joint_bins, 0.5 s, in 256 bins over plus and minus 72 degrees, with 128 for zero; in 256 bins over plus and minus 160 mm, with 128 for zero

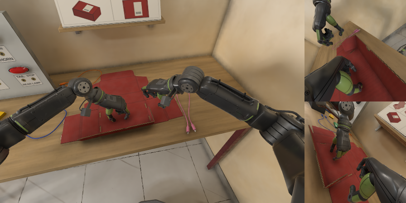R joints 56 37 -58 107 55 -62 14, 510 -57 95, 12 10 -99, 68 71 15, 31, tips 16 15 108, 16 79 108, 6 44 74, -10 40 66, -22 40 59. L joints 61 36 -67 85 92 -64 -45, 495 96 17, -2 0 -100, -11 99 0, 23, tips 16 -20 124, 16 -72 123, 6 -44 73, -10 -40 65, -21 -39 58. Torso joints 397. Base. Camera 102 -9 545, 67 -7 -74, -11 -99 0

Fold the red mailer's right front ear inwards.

132 129 129 113 155 134 92 84 128 128 128 128 128 128 128 128 128 128 128 128 128 128 128 128 128 128 128 128 128 128 123 129 155 129 125 103 132 128 128 130 128 128 130 128 128 130 128 128 128 128
